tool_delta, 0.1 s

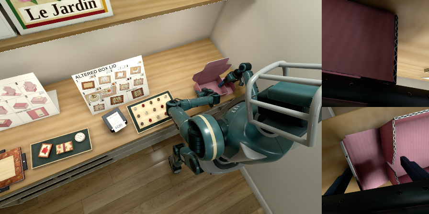R 602 1027 657, -21 98 -7, -91 -22 -34, 110. L 378 1029 588, -25 72 65, -93 0 -36, 9. Base. Camera 1063, 9 91 40, 100 -9 0

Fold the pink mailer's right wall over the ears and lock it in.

R499506508499501500500 L503503509499494499491 B500500500
